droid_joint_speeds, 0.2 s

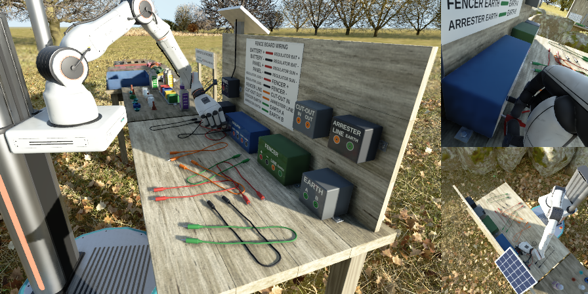R joints -49 54 89 146 -73 6, 595 325 27, 35 0 -94, 29 -95 11, 0, tips 25 52 154, 27 78 156, 10 64 89, -15 62 79, -32 60 72. Torso joints 591. Base. Camera 497 -906 495, 7 91 -42, 100 -7 0

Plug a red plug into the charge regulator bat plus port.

[0.00, -0.02, 0.03, -0.03, 0.04, -0.01, 1.00, 0.004, 0.029, -0.020, 0.006, -0.029, -0.022, 0.000, 0.000, 0.000, 0.000, 0.000, 0.000, 0.000, 0.000, 0.000, 0.000, 0.000, 0.000, 0.00]
